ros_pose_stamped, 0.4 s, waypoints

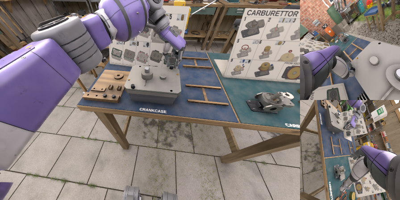R 348 -386 242, 27 -32 -91, 76 65 0, 96, tips 15 -12 123, 21 106 124, 4 106 125, -13 107 122. L 599 -35 107, -1 -4 -100, 27 96 -4, 6, tips 16 -32 124, 15 -60 126, 6 -45 63, -11 -43 55. Base. Camera 186 10 354, 63 8 -77, 13 -99 0
right_pose: {position: {x: 0.3481, y: -0.3860, z: 0.2419}, orientation: {x: 0.411, y: 0.886, z: -0.090, w: 0.196}}
right_gripper: {position: 0.0960}
right_thumb: {thumb_x: 0.0150, thumb_y: -0.0121, thumb_z: 0.1231}
right_index: {index_x: 0.0211, index_y: 0.1057, index_z: 0.1242}
right_middle: {middle_x: 0.0040, middle_y: 0.1063, middle_z: 0.1253}
right_ring: {ring_x: -0.0125, ring_y: 0.1067, ring_z: 0.1216}
left_pose: {position: {x: 0.5986, y: -0.0349, z: 0.1072}, orientation: {x: -0.136, y: -0.991, z: 0.022, w: 0.003}}
left_gripper: {position: 0.0058}
left_thumb: {thumb_x: 0.0156, thumb_y: -0.0318, thumb_z: 0.1241}
left_index: {index_x: 0.0155, index_y: -0.0604, index_z: 0.1255}
left_middle: {middle_x: 0.0064, middle_y: -0.0448, middle_z: 0.0626}
left_ring: {ring_x: -0.0107, ring_y: -0.0432, ring_z: 0.0554}
base: {forward: 0.0000, left: 0.0000, turn_left: 0.000}

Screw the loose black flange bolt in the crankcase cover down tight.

right_pose: {position: {x: 0.3477, y: -0.3854, z: 0.2424}, orientation: {x: 0.411, y: 0.885, z: -0.091, w: 0.197}}
right_thumb: {thumb_x: 0.0149, thumb_y: -0.0120, thumb_z: 0.1231}
left_pose: {position: {x: 0.5983, y: -0.0330, z: 0.1072}, orientation: {x: 0.194, y: -0.981, z: 0.022, w: -0.003}}
left_gripper: {position: 0.0084}
left_thumb: {thumb_x: 0.0158, thumb_y: -0.0316, thumb_z: 0.1241}
left_index: {index_x: 0.0148, index_y: -0.0626, index_z: 0.1255}
left_middle: {middle_x: 0.0064, middle_y: -0.0438, middle_z: 0.0676}
left_ring: {ring_x: -0.0107, ring_y: -0.0422, ring_z: 0.0604}
base: {forward: 0.0000, left: 0.0000, turn_left: -0.001}
